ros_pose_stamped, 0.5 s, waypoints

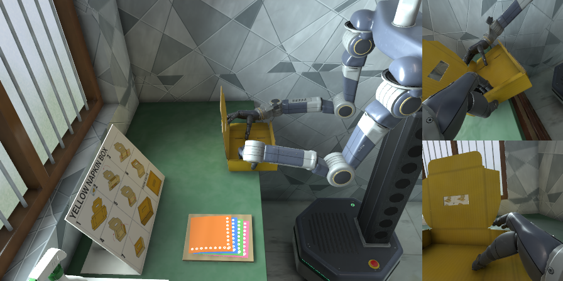R 572 -106 838, 49 71 -50, 82 -20 53, 96, tips 28 -12 122, 21 98 126, 4 107 125, -12 106 122, -28 104 102. L 502 119 833, 0 -13 -99, -8 99 -13, 4, tips 15 -38 122, 20 -57 124, 4 -59 124, -12 -61 121, -28 -62 110. Base. Camera 560 1091 1730, 8 -78 -62, -100 -6 -6
right_pose: {position: {x: 0.5723, y: -0.1056, z: 0.8376}, orientation: {x: -0.596, y: -0.629, z: -0.494, w: 0.075}}
right_gripper: {position: 0.0960}
right_thumb: {thumb_x: 0.0279, thumb_y: -0.0117, thumb_z: 0.1224}
right_index: {index_x: 0.0208, index_y: 0.0980, index_z: 0.1265}
right_middle: {middle_x: 0.0039, middle_y: 0.1066, middle_z: 0.1254}
right_ring: {ring_x: -0.0124, ring_y: 0.1065, ring_z: 0.1217}
right_little: {little_x: -0.0282, little_y: 0.1044, little_z: 0.1017}
left_pose: {position: {x: 0.5024, y: 0.1185, z: 0.8335}, orientation: {x: 0.039, y: -0.997, z: 0.066, w: 0.000}}
left_gripper: {position: 0.0045}
left_thumb: {thumb_x: 0.0147, thumb_y: -0.0384, thumb_z: 0.1225}
left_index: {index_x: 0.0199, index_y: -0.0571, index_z: 0.1242}
left_middle: {middle_x: 0.0039, middle_y: -0.0587, middle_z: 0.1238}
left_ring: {ring_x: -0.0122, ring_y: -0.0606, ring_z: 0.1209}
left_little: {little_x: -0.0276, little_y: -0.0620, little_z: 0.1095}
base: {forward: 0.0000, left: 0.0000, turn_left: 0.000}

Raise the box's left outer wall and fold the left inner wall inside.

right_pose: {position: {x: 0.5727, y: -0.1050, z: 0.8305}, orientation: {x: -0.592, y: -0.634, z: -0.493, w: 0.063}}
right_thumb: {thumb_x: 0.0123, thumb_y: -0.0154, thumb_z: 0.1201}
right_index: {index_x: 0.0214, index_y: 0.1025, index_z: 0.1253}
right_ring: {ring_x: -0.0124, ring_y: 0.1066, ring_z: 0.1216}
right_little: {little_x: -0.0281, little_y: 0.1049, little_z: 0.1016}
left_pose: {position: {x: 0.5029, y: 0.1165, z: 0.8691}, orientation: {x: 0.041, y: -0.999, z: 0.021, w: -0.001}}
left_gripper: {position: 0.0186}
left_thumb: {thumb_x: 0.0146, thumb_y: -0.0285, thumb_z: 0.1230}
left_index: {index_x: 0.0199, index_y: -0.0660, index_z: 0.1247}
left_middle: {middle_x: 0.0039, middle_y: -0.0671, middle_z: 0.1243}
left_ring: {ring_x: -0.0122, ring_y: -0.0693, ring_z: 0.1209}
left_little: {little_x: -0.0275, little_y: -0.0706, little_z: 0.1095}
base: {forward: 0.0000, left: 0.0001, turn_left: 0.000}
